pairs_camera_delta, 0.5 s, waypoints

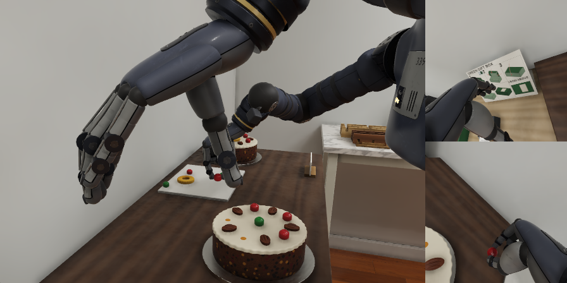R 12 82 860, -1 97 26, -99 -5 12, 6, tips 15 31 125, 15 60 126, 6 44 67, -10 41 59, -22 40 54. L -39 32 304, -2 97 26, 99 -2 14, 96, tips 15 12 123, 21 -106 124, 4 -106 125, -13 -107 122, -28 -104 102. Base. Camera 440, 1 -97 -26

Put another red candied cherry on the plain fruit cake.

R: position x=+20 y=+39 z=-103 rotation rx=+0.0 ry=-5.8 rz=-1.5 grip=-6 thumb thumb_x=+1 thumb_y=+9 thumb_z=-2 index index_x=+1 index_y=-9 index_z=-2 middle middle_x=+0 middle_y=+0 middle_z=+0 ring ring_x=+0 ring_y=+0 ring_z=+0 little little_x=+1 little_y=-1 little_z=+1 | L: position x=+0 y=+0 z=+0
